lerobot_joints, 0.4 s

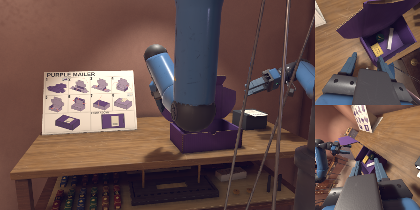R joints 27 9 95 69 -104 -42, 508 -205 206, 27 88 -39, 67 -47 -58, 40. L joints 1 -5 122 21 -95 -36, 468 144 158, 36 -35 -87, -65 -76 3, 62. Torso joints 831. Base. Camera -471 451 380, 94 -26 -21, -26 -96 0
{"right_j1.pos": 26.7, "right_j2.pos": 9.1, "right_j3.pos": 95.0, "right_j4.pos": 69.4, "right_j5.pos": -104.0, "right_j6.pos": -41.6, "right_grip.pos": 43, "left_j1.pos": 1.3, "left_j2.pos": -4.6, "left_j3.pos": 121.7, "left_j4.pos": 21.0, "left_j5.pos": -94.6, "left_j6.pos": -35.8, "left_grip.pos": 66, "t1.pos": 830.7, "forward.pos": 0.0, "left.pos": 0.0, "turn_left.pos": 0.0}

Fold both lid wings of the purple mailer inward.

{"right_j1.pos": 23.8, "right_j2.pos": 11.7, "right_j3.pos": 96.5, "right_j4.pos": 59.5, "right_j5.pos": -105.6, "right_j6.pos": -52.6, "right_grip.pos": 46, "left_j1.pos": 11.8, "left_j2.pos": 0.6, "left_j3.pos": 116.4, "left_j4.pos": 33.3, "left_j5.pos": -100.1, "left_j6.pos": -58.1, "left_grip.pos": 59, "t1.pos": 830.7, "forward.pos": 0.0, "left.pos": 0.0, "turn_left.pos": 0.0}
